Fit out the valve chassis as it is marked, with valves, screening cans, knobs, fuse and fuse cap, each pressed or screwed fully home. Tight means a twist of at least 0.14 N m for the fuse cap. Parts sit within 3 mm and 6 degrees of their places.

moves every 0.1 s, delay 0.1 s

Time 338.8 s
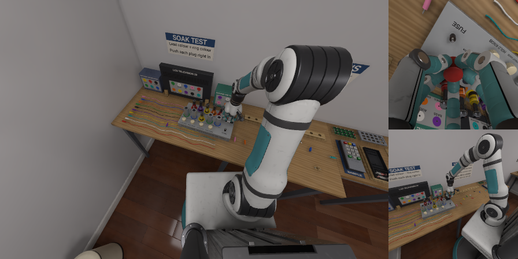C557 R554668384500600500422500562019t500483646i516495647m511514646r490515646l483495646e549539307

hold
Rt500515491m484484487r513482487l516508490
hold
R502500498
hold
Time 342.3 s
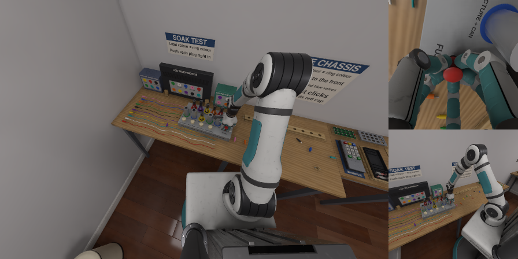C557 R555694384501600500587499549019t500483646i516495646m510514646r490515646l482495646e550549323

R501501499500553500500
R501501499500553500500i481503489m483484487
R501501499500554500500
R501501499500554500500
R501501499500554500500
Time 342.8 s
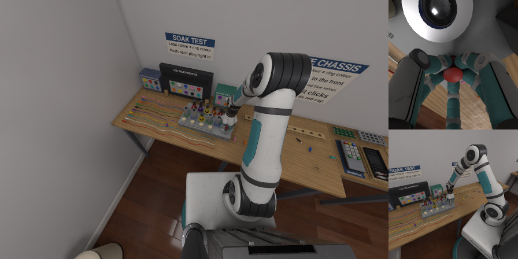C557 R555694384501600500589499455019t500483646i516495646m510515647r490515646l482495646e550549323

R501501499500554500500
R501501499500553500500
R501501499500550500500
R501501498500532500500
R501501498500513500500
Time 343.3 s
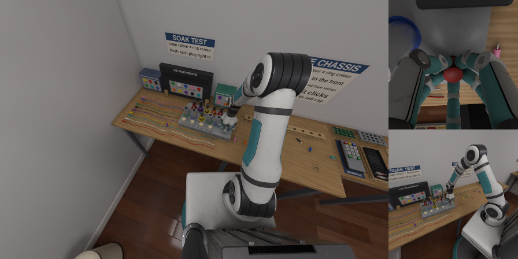C557 R555694384500600499518499402019t500484646i516495646m510515647r490515647l482495646e550550323

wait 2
R500500498t500512493i486503492m487487490r511485490l512506493
R500499498t500504498i495501498m495496497r504495497l504502498
Rt500499500i500499500m500501500r500501500l499500500
R500498498500499500500
R500495498500498500500i500500499m500501500r500501500l499500500
R501491498500496500500t500500499i500500499r500501499
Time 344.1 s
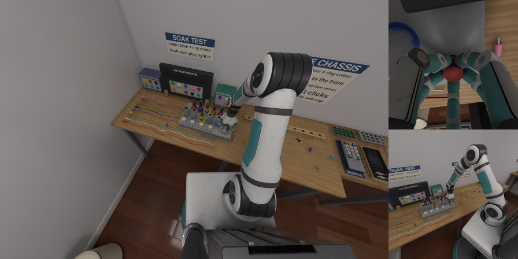C557 R555693383500600499513499401023t500481646i517495647m511516647r489516647l481494647e550549323

R501488499500490500500t500498499i502499499m501502499r498502499l497500499
R501487499500482500500t500496499i503499499m502503499r497503499l496499499
R500492499500467500500
R500497499500453500500i504499500m502502500l499499500
R501499500500447500500t500499501l500499501
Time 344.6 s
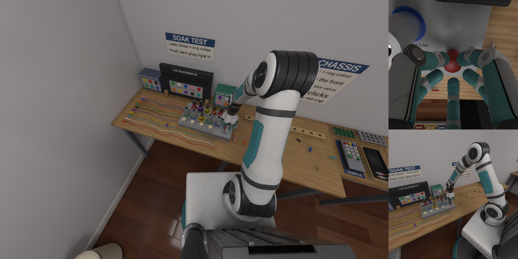C557 R555689383501600499542499409030t500477646i520494646m513519646r487519646l477494646e550547320

R501499500500447500500r500500501
R501499499500448500500
R500499499500448501500
R500499499500448501500
R501499500500448500500
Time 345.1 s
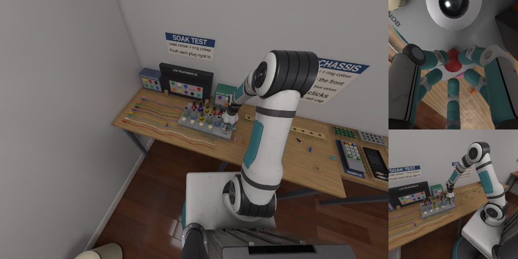C557 R555689383501600500599499484032t500476647i523493646m514520646r486520647l477493647e550547320

R501499499500447500500
R501499499500447500500
R501500499500448500500
R501500499500448500500
R501499499500448500500
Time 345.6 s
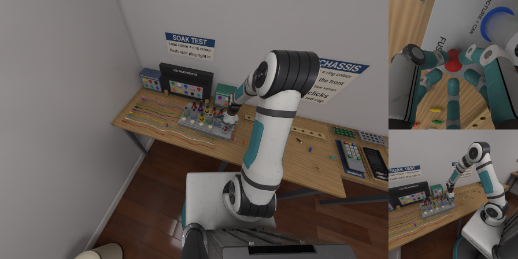C557 R555689383501600500569499572032t500476647i523493646m514520646r486520647l477493647e550547319

R500499499500448500500
R500499499500448500500
R501499499500447501500
R501499499500447501500
R501500499500448500500
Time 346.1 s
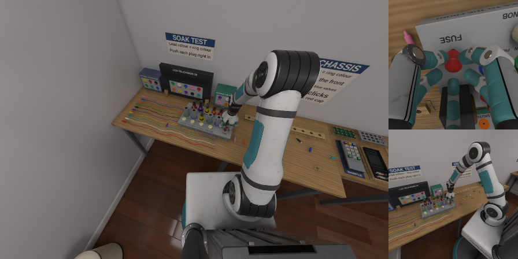C557 R555689383500600501479499598032t500476647i523493646m514520646r486520647l477493647e550546319

R500500499500448500500
R500499500500448500500
R501499500500448500500
R501499499500447500500
R501499499500447500500
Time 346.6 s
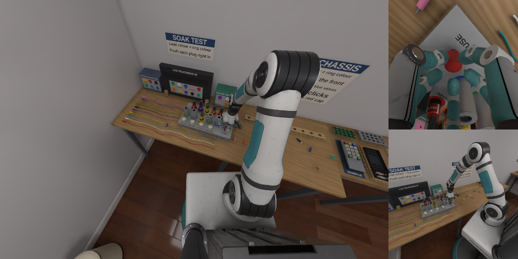C557 R555689383499600500408499539032t500476647i523493646m514520646r486520647l477493647e550547320

R500499499501448500500
R500500499501450500500
R500504499500460500500
R501510499500473500500
R501511499500485500500
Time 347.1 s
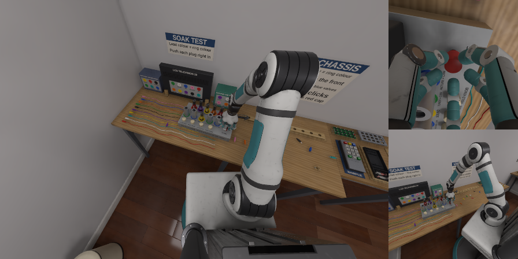C557 R555690383499600500412499452032t500476647i523493646m514520646r486520647l477493647e550547320

R501509499500493500500
R500505499500497500500
hold
hold
Rt500502500i499500500m500499500r501498500l502500500
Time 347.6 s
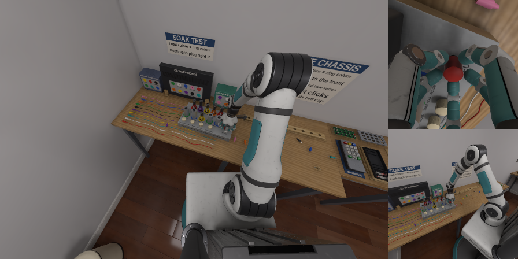C557 R555694383500600499421499439032t500476647i523493646m514520646r486520647l477493647e550549323

R501499499t500505500i496501500m498496500r503495500l505501500
Rt500505500
Rt500505500i496501500m497496500r504495499l505502500
Rt500501500i495501500m497496500r504495499l505502500
Rm497496500r501499499l505502499
Rt500500499i495501500m500500499l501500499
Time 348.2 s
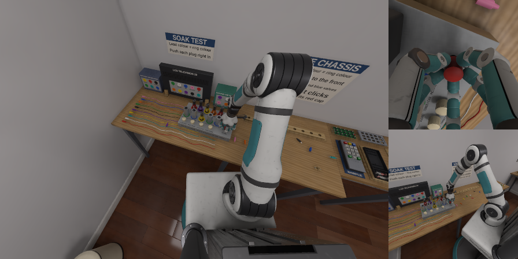C557 R555694383500600499421499439023t500481647i519494647m512516647r489516648l482494647e550549323

Rt500507497i494502497m495494496r505492496l508503496
Rt500513494i486505491m491488491r510485491l516505491
Rm490487491r511485490l517506490
Rm491487492r510486491l516505491
Rm492488492
hold
R501500499500503500500
R501500499500509500500
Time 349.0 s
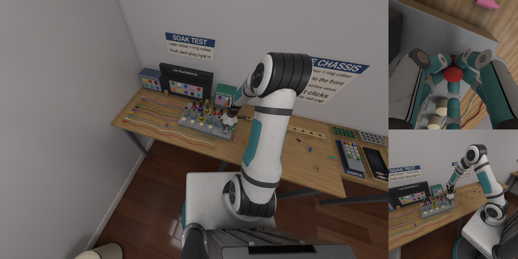C557 R555694383500600499420499440020t500482647i517494646m510515646r490515647l484494647e550549323

R501500499500526500500
R501500499500543500500r508485491
R501500499500551500500t500512494i486506492m491487492r508484491l516505491
R501500499500553500500t500513493i484506490m490486490r509482489l518506489
R500500499500554500500t500515492i482507489m488484489r511480487l520506487
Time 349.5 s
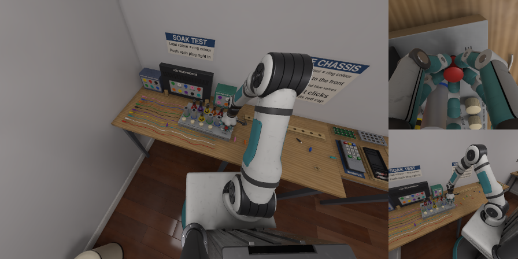C557 R555694383499600500400499500020t500482647i516494646m511514646r490515647l484495647e550549323

R500500499500554500500i482507488m488483488r511480486l521506486
R501500499500554500500i482508488l521506487
R501500499500554500500
R501500499500553500500
R501500499500551500500
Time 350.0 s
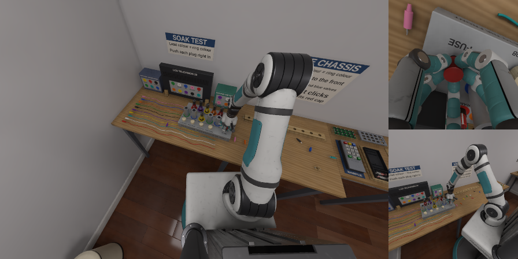C557 R555694383500600500446499584020t500482647i516494646m510514646r490515647l484495646e550549323

R501500499500551500500
R501500499500551500500
R501500499500551500500r510479487
R501500499501551500500
R501500499501551500500
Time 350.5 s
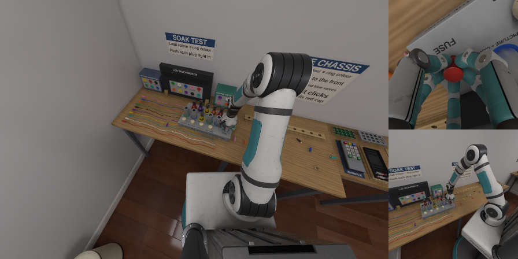C557 R555694383500600500536500593020t500482647i516494646m510514646r490515647l484495646e550549323

R501500499500551500500
R501500499500552500500
R501500499500553500500
R501500499500554500500
R501500499500554500500
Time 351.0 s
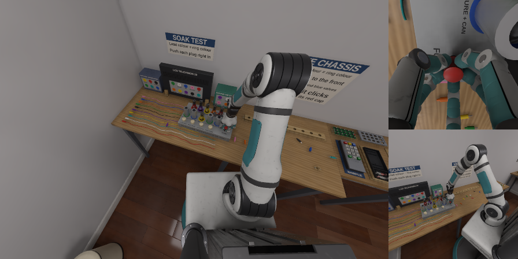C557 R555694383501600500597499523020t500482647i516494646m510514646r490515647l484495646e550549323

R501500499501553500500
R501500499501553500500
R501500499500554500500
R501500499500554500500
R501500499500554500500t500515491i482509488m489484489r509479486
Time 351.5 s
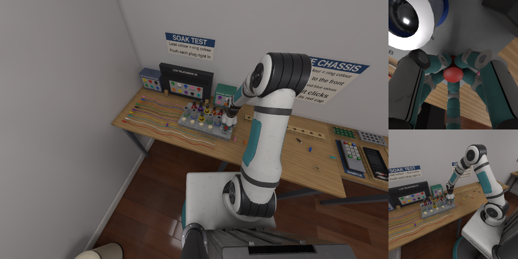C557 R555694383500600499573499431019t500482647i516494646m510514646r490515647l484494646e550550323

R501500499500554500500
R501500499500542500500
R501500499500521500500
hold
hold
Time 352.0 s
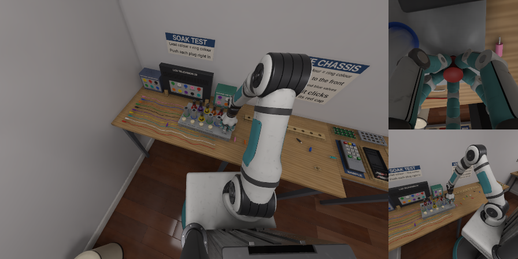C557 R555694383500600499513499401020t500482646i516495646m510514646r489514647l484494646e550550323

R501499499t500512494i486506492m492487492r508484491l516506491
R501498499t500504498i495502497m497495497r503494497l506502497
Rt500499500i501500500m501500500r500501500l499500500
R501497499
R501494499500498500500m500501500r500500499
R500490499500495500500t500500499i501500499m500501499r500500499l500500499
R500488499500489500500t500498499i503499499m502502499r498502499l498499499
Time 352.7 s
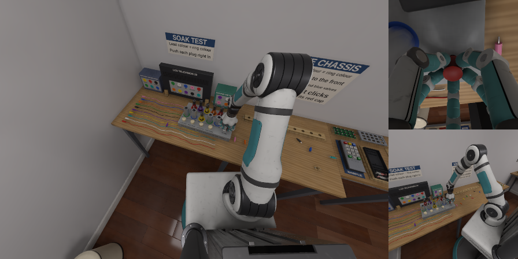C557 R555693383500600499514499401024t500480647i518494646m511516646r489516647l481493647e550549323

R500487499500482500500t500496499i504499499m503503499r497503499l497499498
R501492499500467500500i503499500m502502500l497499499
R501497499500453500500t500498500i502499501r498502500l497499500
R501500499500448500500m501501501l498500501
R500499500500447500500t500500501
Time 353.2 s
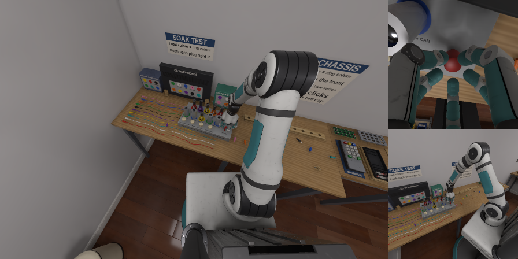C557 R555689383501600499559499419031t500476646i522493646m513519646r486519646l478492646e550547320

R500499499500447500500
R501499499500448500500
R501499499500448501500
R501499500500448501500
R501499499500448500500
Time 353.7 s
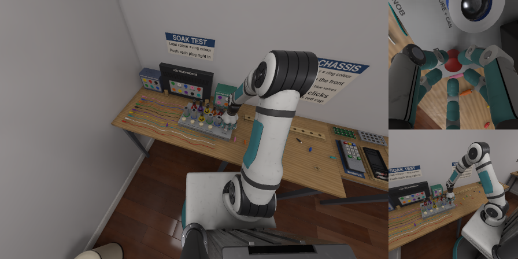C557 R555689383501600500600499503032t500476647i523493646m514519646r486519646l477492647e550547320

R501499499500448500500
R500499499500447500500
R501499500500447500500
R501500499500448501500
R501500499500448501500
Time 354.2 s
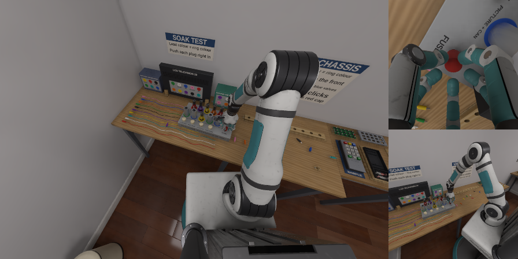C557 R555689383501600500554499584032t500476647i522493646m514519646r486519646l477492647e550547320

R500499499500448500500
R500499499500448500500
R500499499500448500500
R501499499500448500500
R501499499500447500500
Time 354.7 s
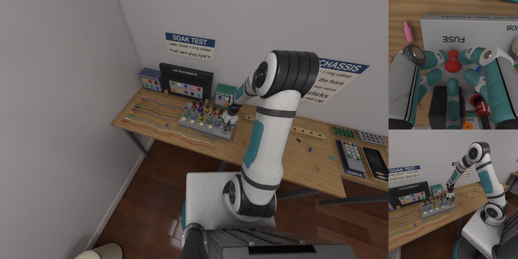C557 R555689383500600500461500592032t500476647i522493646m514519646r486519646l477492647e550547320

R501499499500447500500
R501499499500448500500
R501499500500448501500
R500499500500448501500
R500500499500448500500
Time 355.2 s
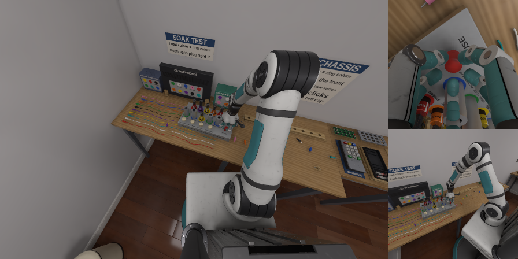C557 R555689383499600500402499520032t500476647i522493646m514519646r486519646l477492647e550547320

R500500498500449500500
R501504499500460500500
R501510499501473500500
R501512499501485500500
R501509499500493500500
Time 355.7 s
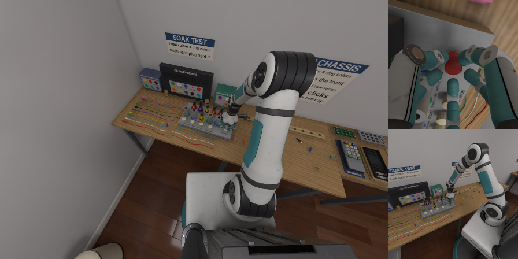C557 R555691383499600499417499445032t500476647i522493646m514519646r486519646l477492647e550548322

R501505499500497500500
hold
hold
Rt500502500m500499501r500500501l501501500
R500499499t500506500i496501501m498496501r503497501l505502500
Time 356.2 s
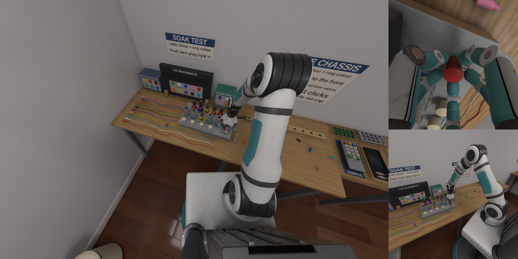C557 R555694383500600499421499439032t500476647i522493646m514519646r486519646l477492647e550550323

Ri496501500m497496500r503497500
Rt500506500i495501500m496495500r504495500l505501500
Rt500506500i494502500m496495500r504495500l505502500
Rt500501500m496495500r503495500l501500500
Rt500506496i493502496m495493495r504494496l507502496
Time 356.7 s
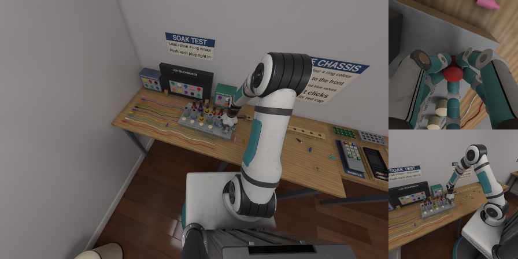C557 R555694383500600500421499439022t500482648i518494648m511515648r489516648l482494648e550550323

Rt500512493i486504491m491487490r509488491l515504491
Rt500517490i480507486m487482485r514482485l522507486
Rr513483487
Rl520506488
R501499499500503500500l520505488
R501499499500509500500r513484487
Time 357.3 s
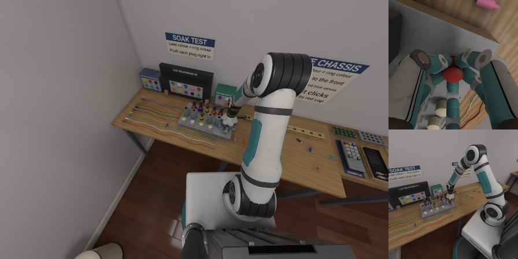C557 R555694383500600499421499439019t500483647i517494646m510514647r489514646l483495646e550550323

R500499499500526500500
R500499499500543500500
R501499499500551500500
R501499499500553500500
R501499499500554500500
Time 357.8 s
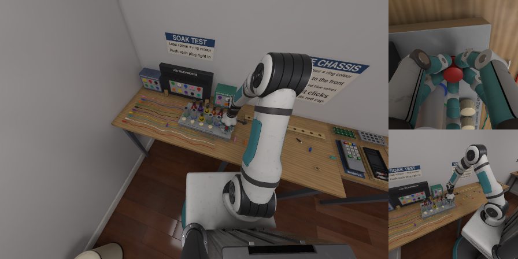C557 R555694383499600500400499490019t500483647i517494646m510514647r489514646l483495646e550550323

R501499499500554500500
R501499499500554500500
R501499499500554500500m487483487r513484488l520503488
R501499499500553500500
R501499499501551500500
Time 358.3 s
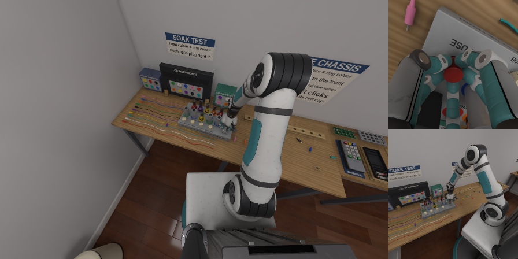C557 R555695383500600500438500578019t500483647i517494646m510514647r489514646l483495646e550549323

R501499499501551500500
R501499499500551500500
R501499499500551500500
R501499499500551500500
R501499499500552500500
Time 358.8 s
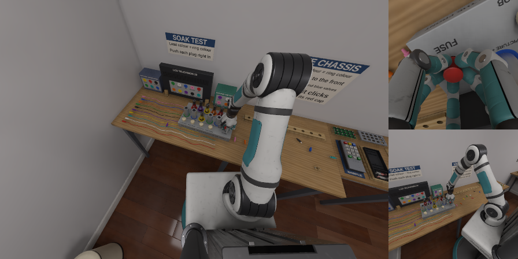C557 R555695383500600501527499596019t500483647i517494646m510514647r489514646l483495646e550549323

R501499499500552500500
R501499499500552500500
R501499499500552500500
R501499499500553500500
R501499499501554500500
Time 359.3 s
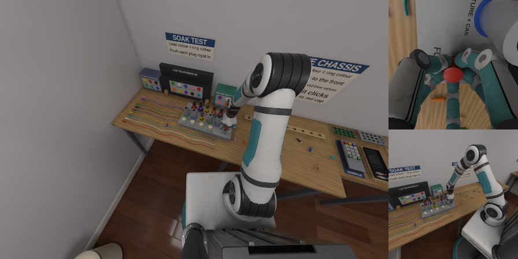C557 R555695383501600500594499533019t500483647i517494646m510514647r489514646l483495646e550550323

R501499499501554500500
R501499499500553500500
R501499499499553500500i481508488m486484487l520502489
R501499499500554500500
R501499499500554500500
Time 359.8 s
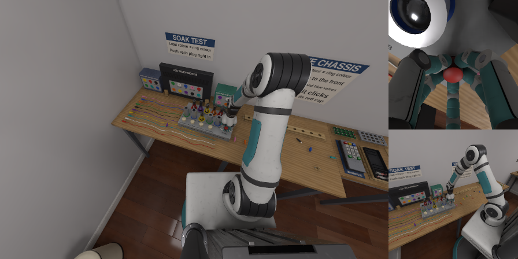C557 R555695383500600499579499439019t500483647i517494646m510514647r489514646l483495646e550550324

R501499499500554500500
R501499499500542500500
R501499499500521500500
hold
hold
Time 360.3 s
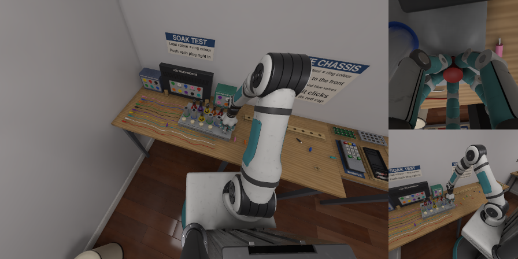C557 R555695383500600499513499401019t500483647i517495646m510514647r489514646l483494646e550550324

Rt500512494i485505491m490487491r511488491l516502492
R500498499t500504498i495502497m496495497r504496497l506501497
Rt500499500i501500500m500501500r500501500l499500500
R501497499
R501493499500498500500t500499500m500500499r500500499
R500490499500495500500i500500499m500500499r500500499l500500499
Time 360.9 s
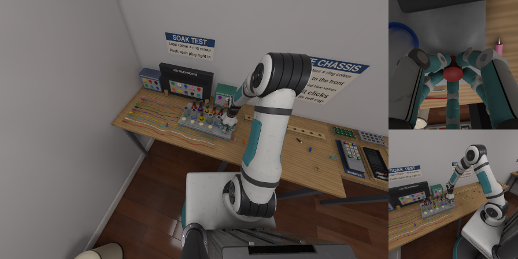C557 R555694383500600499513499401023t500481647i519494647m511516647r488516647l481494647e550550323

R500488499500490500500t500498499i502499499m502502499r499502499l498499499
R501488499500482500500t500495499i505498500m503504500r497504500l495498500
R501492499500467500500t500495499m503504500r498504500l496498500
R500497499500453500500t500497500i503499500m502502500r499502500l498499500
R500499499500447500500i501500500
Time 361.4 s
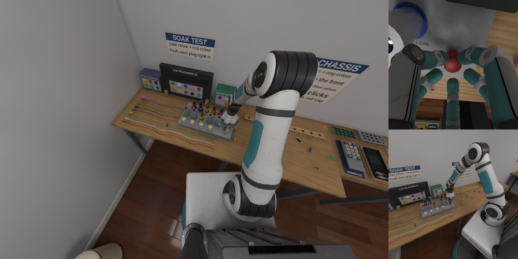C557 R555689383500600499550499414032t500476646i523492646m514519647r486519646l477492646e550547320

R501499499500446500500
R501499499500446500500
R501499499500446500500
R501499499500447500500
R501499499500448501500
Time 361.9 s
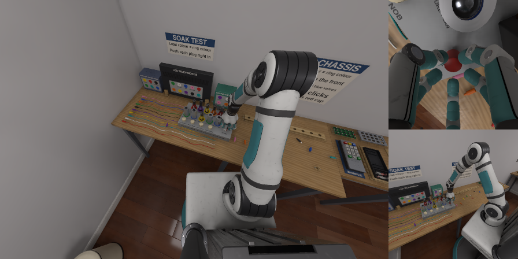C557 R555689383501600500600499496032t500476647i523492646m514519646r486519646l477492646e550547320

R500499499500449501500
R500499500500449500500
R501499500500448500500
R501500499500448500500
R501500499500449500500
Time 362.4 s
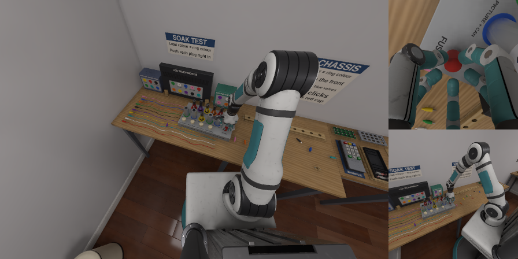C557 R555689383501600500561499579032t500476647i523492646m514519646r486519646l477492646e550547320

R500499499500449500500
R501499499500448500500
R501499499500448501500
R501499499500449501500
R500499499500449500500
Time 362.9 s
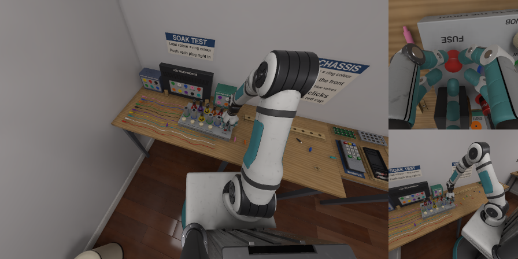C557 R555689383499600501471499596032t500476647i523493646m514519646r486519646l477492646e550547320

R500499499500448500500
R500499499500448500500
R501499499500448500500
R501499499500447500500
R501500499501446500500
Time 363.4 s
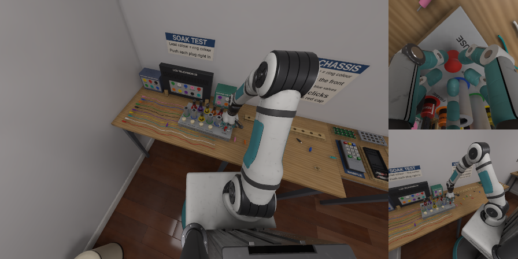C557 R555689383499600500405499531032t500476647i523493646m514519646r486519646l477492646e550547320

R501500499501446500500
R501501499500452500500
R500506500500465500500
R500511499500478500500
R500511499500488500500
